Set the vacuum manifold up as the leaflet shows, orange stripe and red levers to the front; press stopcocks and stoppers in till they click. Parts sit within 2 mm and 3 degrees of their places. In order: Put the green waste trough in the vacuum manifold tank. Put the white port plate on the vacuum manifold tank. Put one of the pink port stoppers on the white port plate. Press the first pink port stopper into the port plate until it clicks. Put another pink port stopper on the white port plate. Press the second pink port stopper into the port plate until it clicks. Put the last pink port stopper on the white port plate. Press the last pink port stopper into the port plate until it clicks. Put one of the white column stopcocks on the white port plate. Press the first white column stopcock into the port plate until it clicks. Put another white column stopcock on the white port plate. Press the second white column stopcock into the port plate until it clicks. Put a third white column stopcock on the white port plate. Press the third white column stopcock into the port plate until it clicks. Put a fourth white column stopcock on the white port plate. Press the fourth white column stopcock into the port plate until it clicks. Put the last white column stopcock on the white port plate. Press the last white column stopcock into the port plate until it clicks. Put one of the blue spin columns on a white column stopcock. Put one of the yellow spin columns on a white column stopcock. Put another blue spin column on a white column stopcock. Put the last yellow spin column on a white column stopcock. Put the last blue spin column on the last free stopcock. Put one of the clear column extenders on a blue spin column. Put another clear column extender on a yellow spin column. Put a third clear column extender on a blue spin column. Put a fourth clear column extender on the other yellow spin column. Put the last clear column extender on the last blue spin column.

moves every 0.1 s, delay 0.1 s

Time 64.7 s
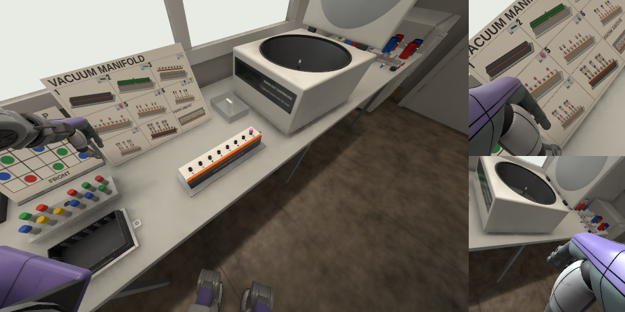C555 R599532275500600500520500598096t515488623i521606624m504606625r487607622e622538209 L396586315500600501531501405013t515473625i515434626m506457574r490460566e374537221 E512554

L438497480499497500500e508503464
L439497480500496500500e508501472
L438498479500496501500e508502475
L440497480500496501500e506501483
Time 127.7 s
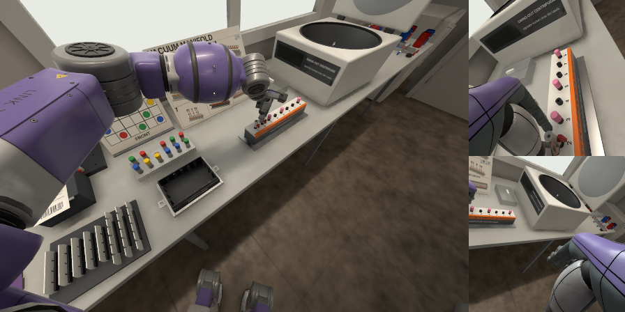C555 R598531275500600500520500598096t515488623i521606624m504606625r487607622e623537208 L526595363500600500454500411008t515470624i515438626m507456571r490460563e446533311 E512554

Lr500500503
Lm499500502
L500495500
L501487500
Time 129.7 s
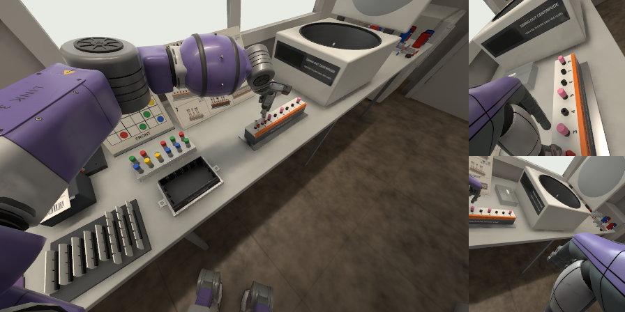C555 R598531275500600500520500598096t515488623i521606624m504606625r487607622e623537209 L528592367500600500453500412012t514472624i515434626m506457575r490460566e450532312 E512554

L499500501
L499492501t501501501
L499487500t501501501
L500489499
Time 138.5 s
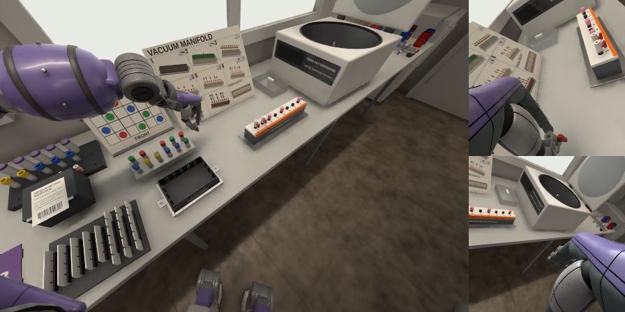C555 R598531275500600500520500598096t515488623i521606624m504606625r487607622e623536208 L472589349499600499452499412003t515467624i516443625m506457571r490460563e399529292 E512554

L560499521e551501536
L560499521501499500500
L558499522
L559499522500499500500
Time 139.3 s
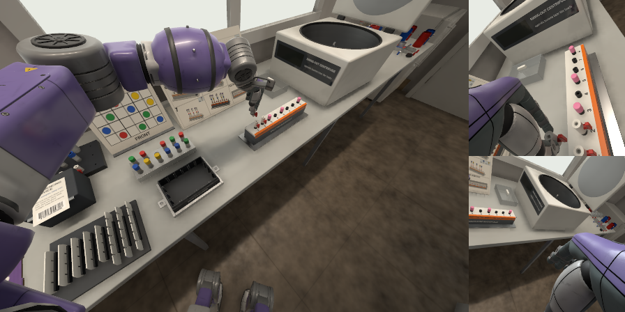C555 R598531275500600500520500598096t515488623i521606624m504606625r487607622e623537208 L523589367500600499455499411003t515467624i516443625m506457571r490460563e448531311 E512554

L545505517501499500500e557506495
L530509512
L513507507
hold
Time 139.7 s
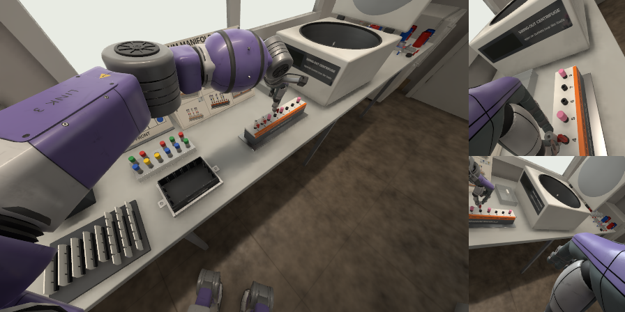C555 R598532275500600500520500598096t515488623i521606624m504606625r487607622e622537208 L540591373500600499456499410003t515467624i516443625m506457571r490460563e467534309 E512554

hold
hold
hold
hold
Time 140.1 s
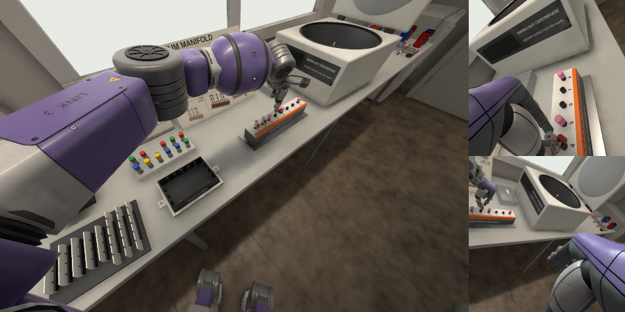C555 R598531275500600500520500598096t515488623i521606624m504606625r487607622e623537208 L540592374500600500456500410003t515467624i516443625m506457571r490460563e467534310 E512554

L500503501501503500500
L500506501502505499500
L500509500502504499500
L500509500
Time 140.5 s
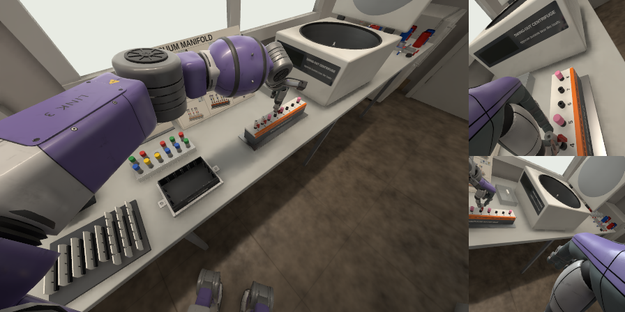C555 R598531275500600500520500598096t515488623i521606624m504606625r487607622e623537208 L540594374501600502452502413003t515467624i516443625m506457571r490460563e466535310 E512554

L500506500500501500500
hold
hold
hold
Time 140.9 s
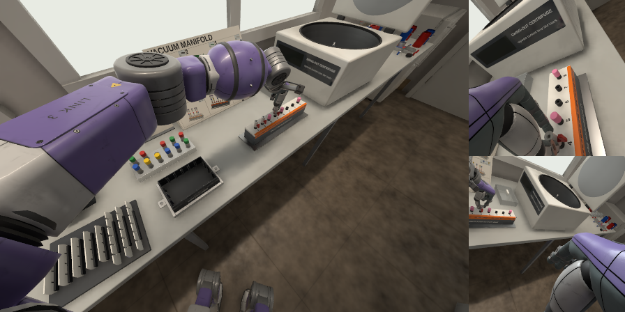C555 R598531275500600500520500598096t515488623i521606624m504606625r487607622e623537209 L540595374501600502451502413003t515467624i516443625m506457571r490460563e466536310 E512554

L500500499
hold
L500500500500501500500
hold
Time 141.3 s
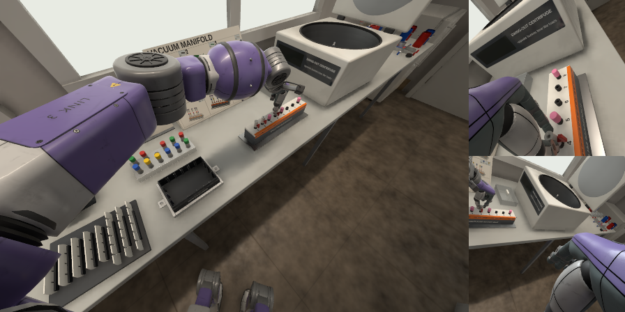C555 R598531275500600500520500598096t515488623i521606624m504606625r487607622e623537208 L540595374501600502450502413003t515467624i516443625m506457571r490460563e466536310 E512554

hold
Lt500498500i500502500m500500499
Lt500499500i500501500
Lt500501500i500499500m500500501
L500501500t500501500m500500501
Lt500502500i500498500
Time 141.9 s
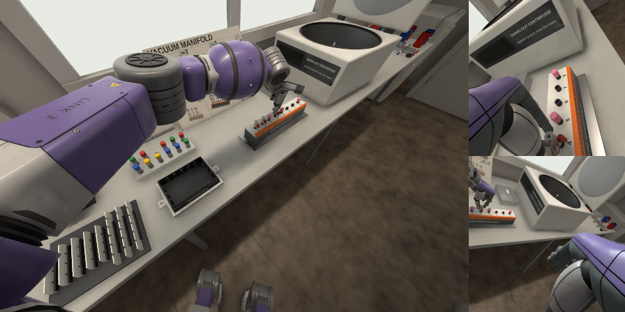C555 R598531275500600500520500598096t515488623i521606624m504606625r487607622e623537209 L540595374501600502450502413005t515468624i516442626m506456572r490460563e466536310 E512554

Lt500503500i499497500
Lt500505500i499493500r500500501
Li499493500m500500501r500500502
Lt500501500m500500502
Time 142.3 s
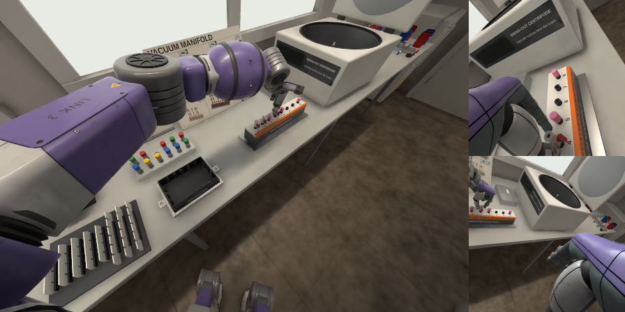C555 R598531275500600500520500598096t515488623i521606624m504606625r487607622e623537208 L540595374501600502450502413012t515473624i515436626m506456572r490460564e466536310 E512554

Lr500500502
L500498500
L500491500499500500500
L501484502498500501500
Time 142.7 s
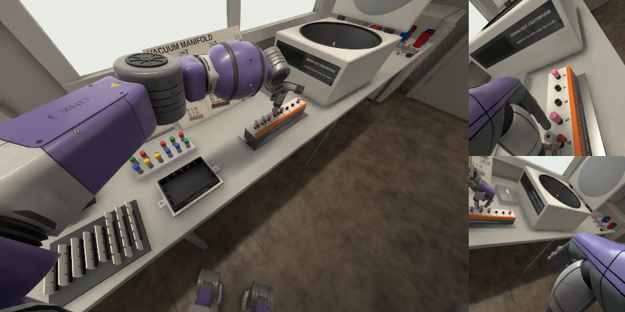C555 R598531275500600500520500598096t515488623i521606624m504606625r487607622e623537208 L540594374501600502450502413012t515472624i515434626m506456574r490460566e466536310 E512554

L505487508
L509495512
L507499510
hold
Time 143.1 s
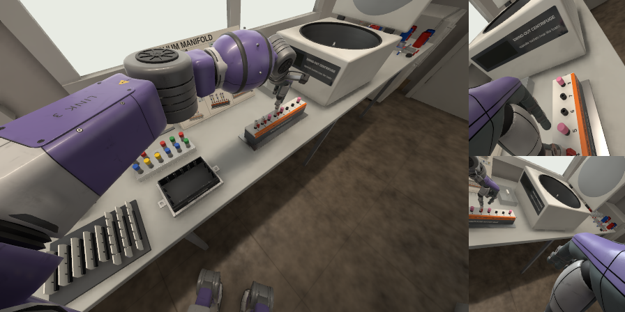C555 R598531275500600500520500598096t515488623i521606624m504606625r487607622e622537208 L542590378500600500450500413012t515472624i515434626m506456574r490460566e473534308 E512554

Lt500501500
hold
L500501500
L499504500
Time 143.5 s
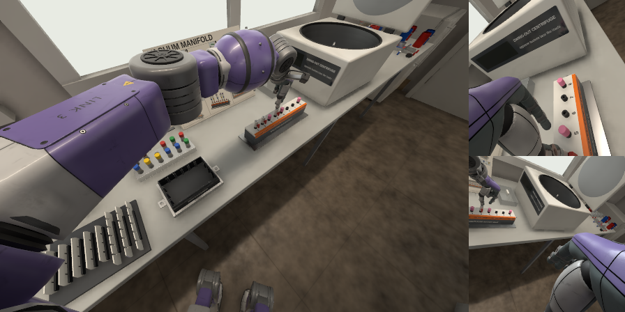C555 R598531275500600500520500598096t515488623i521606624m504606625r487607622e623537208 L542591378500600500450500413013t515473624i515434626m506456574r490460566e473535308 E512554

L498508500
L499509500
L500511500
L500514500t500499500
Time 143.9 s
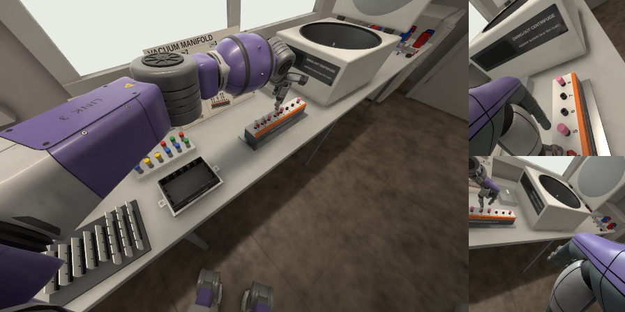C555 R598531275500600500520500598096t515488623i521606624m504606625r487607622e623537209 L542592378500600501450501413013t515473624i515434626m506456574r490460566e473536308 E512554

L499516500
L499516501
L499515501
L500508501
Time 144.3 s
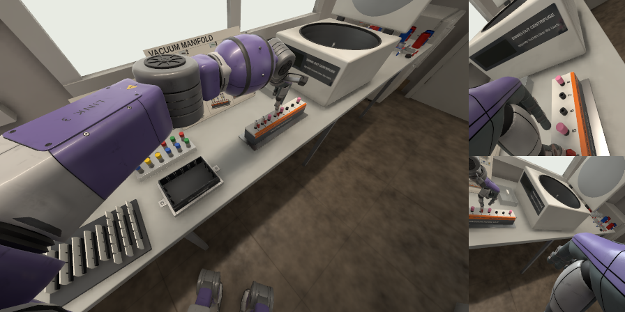C555 R598531275500600500520500598096t515488623i521606624m504606625r487607622e623537209 L542592378500600500450500413012t515472623i515434626m506456574r490460566e474536308 E512554

L499500501t501500502
L500493502
L500487501t500501501
L500489500
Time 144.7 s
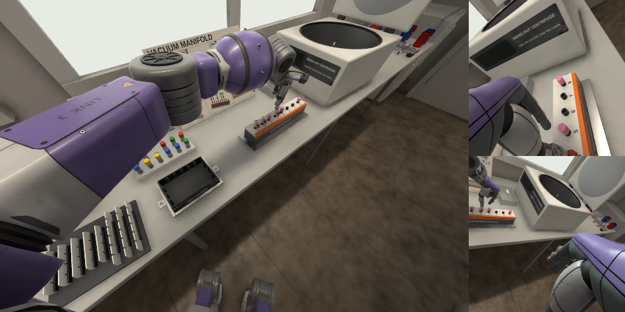C555 R598531275500600500520500598096t515488623i521606624m504606625r487607622e623537208 L542589378500600500450500413012t515472625i515434626m506456574r490460566e473534308 E512554

hold
Lt500500499
hold
L500499500 B501499500
B508495500
B521489500
